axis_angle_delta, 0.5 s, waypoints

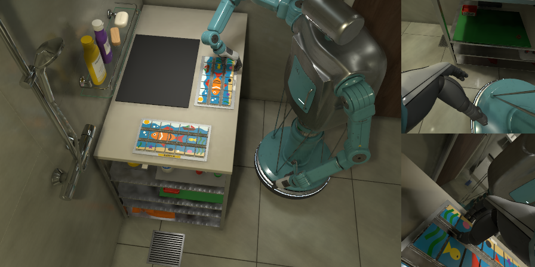R 335 -332 823, 0 0 -100, -90 43 0, 36, tips 15 20 124, 21 71 126, 3 72 125. L 213 190 472, -42 -51 -75, -87 -3 50, 96, tips 15 12 123, 21 -106 124, 4 -106 125. Base. Camera 882 861 2219, -17 -52 -84, -95 31 0

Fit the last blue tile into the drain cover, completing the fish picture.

right position: -0.1 0.0 2.1; rotation: -0.71 -0.66 -0.23 0.1; gripper: 4.4; thumb: 0.0 -0.5 0.0; index: 0.0 0.4 0.0; middle: 0.0 0.4 0.0
left position: 0.0 0.0 0.0
base: 0.0 0.0 0.0
